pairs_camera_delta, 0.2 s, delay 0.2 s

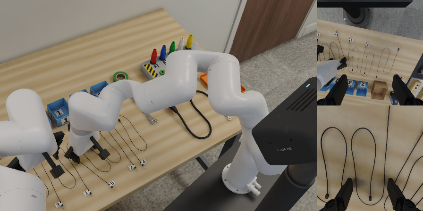R -253 156 1340, -11 62 78, -63 56 -54, 72. L -324 159 1064, -11 62 78, -70 51 -50, 89. Camera 1193, 11 -62 -78

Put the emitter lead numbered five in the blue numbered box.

R: position x=-1 y=+6 z=+6 | L: position x=+0 y=+0 z=+0
